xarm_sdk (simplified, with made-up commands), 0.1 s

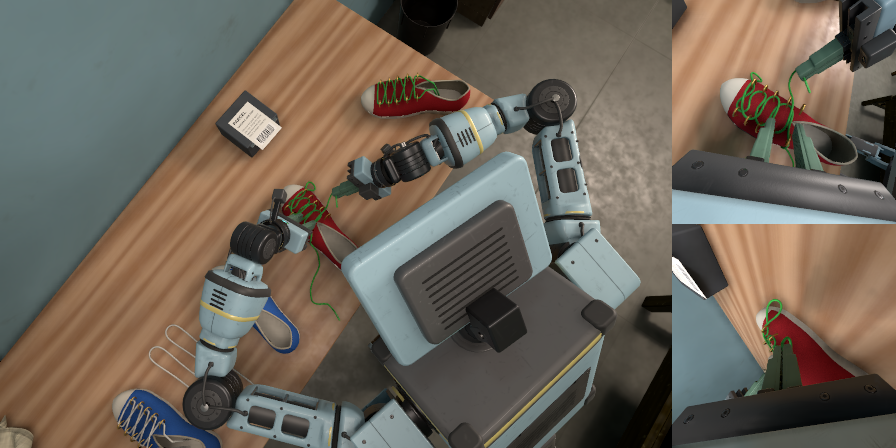R 529 -15 87, 36 68 -64, -64 -32 -70, 1. L 519 97 117, 1 -56 -83, -93 -32 20, 26. Base. Camera 321 182 1175, 14 -13 -98, -64 -77 1
right.set_servo_cartesian([529.1, -15.2, 87.1, -132.5, 18.9, -44.3])
right.set_gripper_position(6)
left.set_servo_cartesian([518.6, 97.2, 117.2, 166.2, -31.2, -63.8])
left.set_gripper_position(200)
base.move(0.0, 0.0, 0.0)

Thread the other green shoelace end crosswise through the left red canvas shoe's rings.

right.set_servo_cartesian([534.1, -7.8, 88.0, -132.0, 20.0, -45.1])
right.set_gripper_position(2)
left.set_servo_cartesian([503.4, 82.8, 128.7, 174.3, -28.6, -62.9])
base.move(-0.1, -0.1, 0.0)
